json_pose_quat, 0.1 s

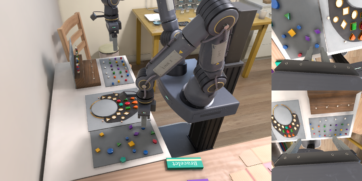R 408 -178 1034, 0 0 -100, 0 -100 0, 110. L 357 233 847, 0 0 -100, -34 -94 0, 26. Camera 555 830 1497, -21 -77 -61, -97 26 0
{"right": {"position": [0.408, -0.178, 1.034], "rotation": [0.000, -1.000, 0.000, 0.001], "gripper": 0.110}, "left": {"position": [0.357, 0.233, 0.847], "rotation": [0.002, -0.985, 0.175, 0.000], "gripper": 0.026}}

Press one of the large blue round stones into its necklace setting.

{"left": {"position": [0.358, 0.232, 0.846]}}
